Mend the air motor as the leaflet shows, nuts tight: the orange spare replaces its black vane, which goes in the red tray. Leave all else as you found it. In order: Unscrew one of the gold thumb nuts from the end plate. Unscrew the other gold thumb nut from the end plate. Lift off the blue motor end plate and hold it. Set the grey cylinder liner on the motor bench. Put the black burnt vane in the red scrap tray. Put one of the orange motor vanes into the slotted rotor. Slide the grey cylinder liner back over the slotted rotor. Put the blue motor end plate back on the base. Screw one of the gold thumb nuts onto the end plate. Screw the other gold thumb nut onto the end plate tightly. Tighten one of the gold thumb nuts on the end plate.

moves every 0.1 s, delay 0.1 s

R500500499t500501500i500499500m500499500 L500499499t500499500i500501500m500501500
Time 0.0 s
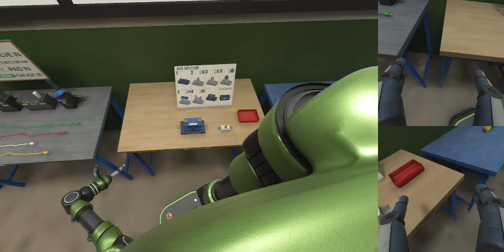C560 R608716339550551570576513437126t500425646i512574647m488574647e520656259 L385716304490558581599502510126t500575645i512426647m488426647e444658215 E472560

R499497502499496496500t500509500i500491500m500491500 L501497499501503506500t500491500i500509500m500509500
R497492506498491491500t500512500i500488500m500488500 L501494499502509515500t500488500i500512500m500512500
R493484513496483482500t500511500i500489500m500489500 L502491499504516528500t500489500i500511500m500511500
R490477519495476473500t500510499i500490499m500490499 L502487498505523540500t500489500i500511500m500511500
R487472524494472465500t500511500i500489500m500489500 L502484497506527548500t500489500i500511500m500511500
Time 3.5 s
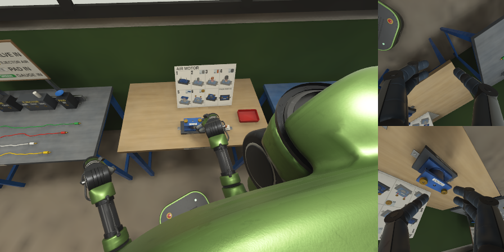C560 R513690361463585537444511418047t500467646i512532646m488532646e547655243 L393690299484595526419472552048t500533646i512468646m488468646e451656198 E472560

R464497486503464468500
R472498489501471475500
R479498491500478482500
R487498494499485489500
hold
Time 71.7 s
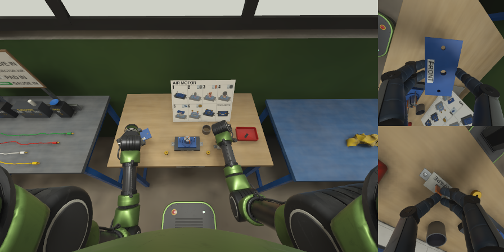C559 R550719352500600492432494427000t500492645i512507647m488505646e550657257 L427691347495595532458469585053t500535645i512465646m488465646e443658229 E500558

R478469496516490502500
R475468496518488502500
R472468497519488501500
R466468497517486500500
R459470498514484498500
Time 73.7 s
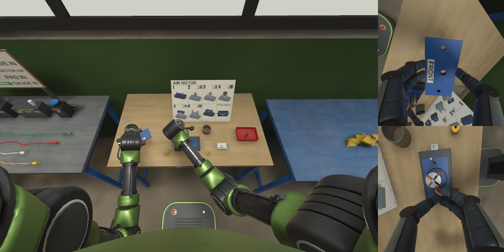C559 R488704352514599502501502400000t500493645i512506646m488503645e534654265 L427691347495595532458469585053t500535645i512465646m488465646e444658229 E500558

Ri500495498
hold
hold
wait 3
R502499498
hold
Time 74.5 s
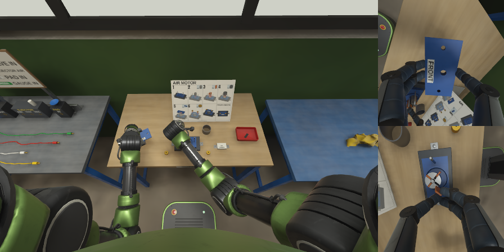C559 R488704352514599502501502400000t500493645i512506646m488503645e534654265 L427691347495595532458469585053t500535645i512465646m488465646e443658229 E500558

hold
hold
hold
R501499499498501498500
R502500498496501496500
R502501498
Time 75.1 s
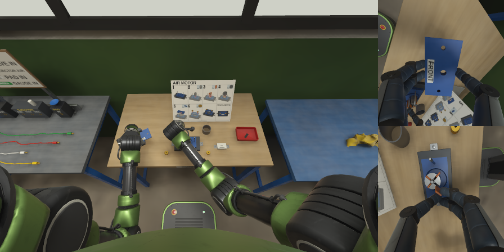C559 R488704351515599501501501400000t500493645i512506646m488503645e534654265 L427691347495595532458469585053t500535645i512465646m488465646e443658229 E500558

R501504498
R501506499
R501507499
R501507499
R501507499
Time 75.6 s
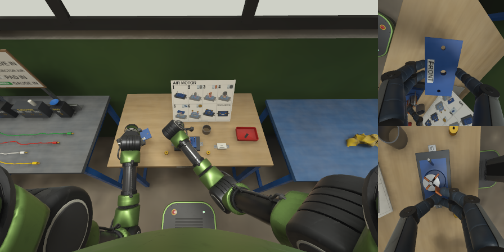C559 R489706351517598499500499400000t500493645i512506646m488503645e533653267 L427691347495595532458469585053t500535645i512465646m488465646e444658229 E500558

R501508499
R501507499
R501507499
R501507498
R501508498
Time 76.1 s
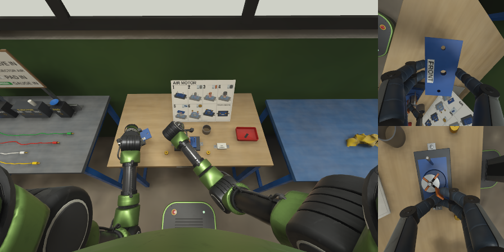C559 R489710351518598498500498400000t500493644i512506646m488503645e533653267 L427691347495595532458469585053t500535645i512465646m488465646e444658229 E500558

R501508499
R501507499
R501507499
R501507499
R501508499
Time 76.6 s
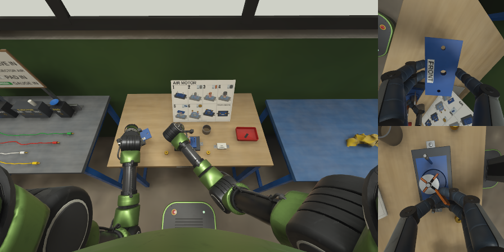C559 R488713351517598499500498400000t500493644i512506646m488503645e533653267 L427691347495595532458469585053t500535645i512465646m488465646e444658229 E500558

R501499499
Lt500479495i500519496m500518497
R502496500
hold
hold
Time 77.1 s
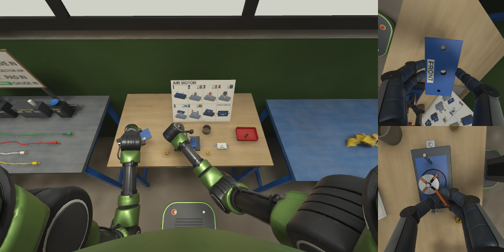C559 R488713351517598498500498400000t500493644i512506646m488503645e533653267 L427691347495595532458469585053t500535645i512465646m488465646e444658229 E500558

hold
R501493499
R501488499
R501483499
R501483499
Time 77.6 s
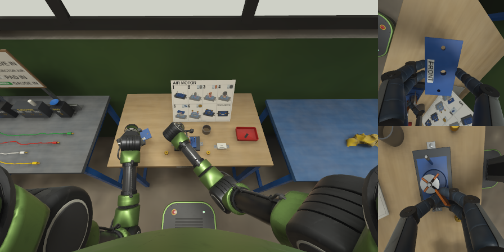C559 R489711351517598499500499400000t500493644i512506646m488503645e533653267 L427691347495595532458469585053t500535645i512465646m488465646e444658229 E500558

R501483499
R501484499
R501488499
hold
hold
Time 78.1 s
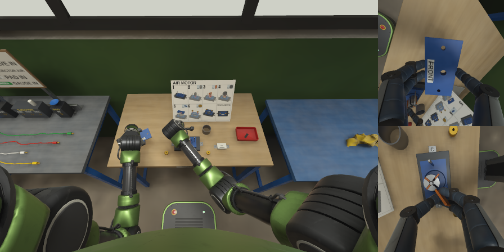C559 R489705351517598499500499400000t500493644i512506646m488503645e533653267 L427691347495595532458469585053t500535645i512465646m488465646e444658229 E500558

hold
R500499499
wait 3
R501499499499501501500
R502499500492505504500
R502504501486509506500
R502527502487509506500
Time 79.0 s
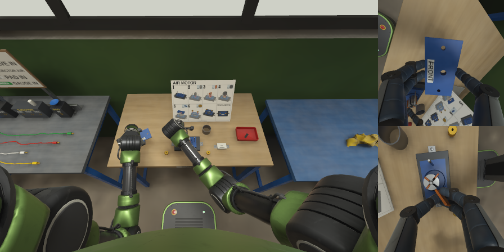C559 R489704351516599496499496400000t500493644i512506646m488503645e533653268 L427691347495595532458469585053t500535645i512465646m488465646e444658229 E500558

R501549501
R502547499
R501528498
R502491498t500500501i500494497
R503484498
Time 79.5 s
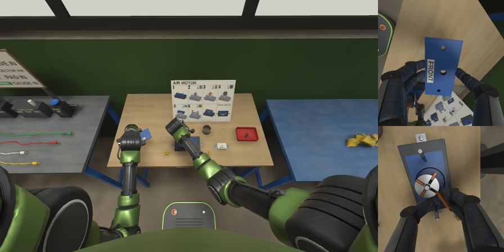C559 R488717352510598484491485402000t500494644i512506647m488504646e531651273 L428691347495595532458469585053t500535645i512465646m488465646e444658229 E500558

hold
hold
hold
hold
R501493499t500501499i500496498m500501500
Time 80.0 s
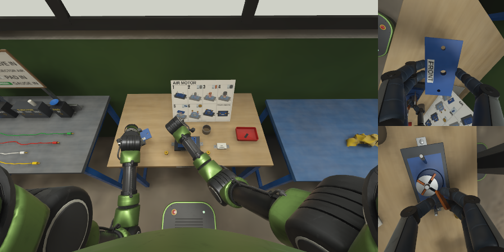C559 R488713351510598484492485402000t500493645i512506646m488503645e531651273 L427691347495595532458469585053t500535645i512465646m488465646e443658229 E500558

R501487499
R501482499
R501480499
R501481498i500497499
R501483499
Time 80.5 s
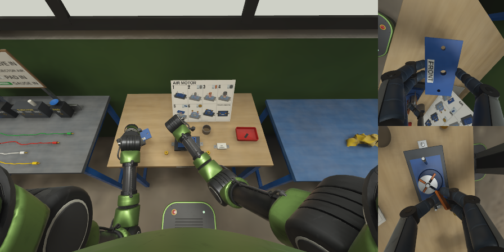C559 R489709351510598484491485402000t500493645i512506646m488504646e531651272 L427691347495595532458469585053t500535645i512465646m488465646e443658229 E500558

R501488499
R501493499
R501496499
hold
hold
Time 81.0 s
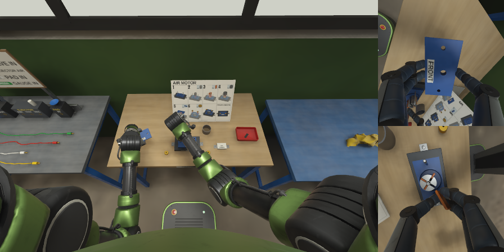C559 R489704351510598484491485402000t500493645i512506646m488504646e532651272 L427691347495595532458469585053t500535645i512465646m488465646e444658229 E500558

hold
hold
R505487500501503500500t500501500i500496498m500499500
R510477500504507501500
R520477502508513502500
R529486503512519503500
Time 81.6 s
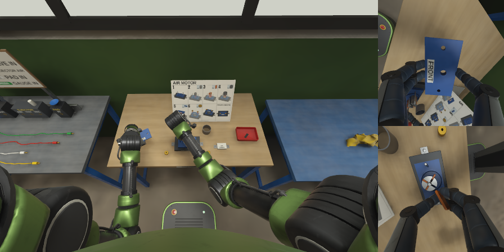C559 R490700352509599486487487402000t500493645i512506646m488504646e532651272 L427691347495595532458469585053t500535645i512465646m488465646e444658228 E500558

R535495504514524503500t500502499i500495498
R538499505515526504500m500499499
R538500505514526505500t500503499
R538501505514526506500m500498499
R537501505514526508500
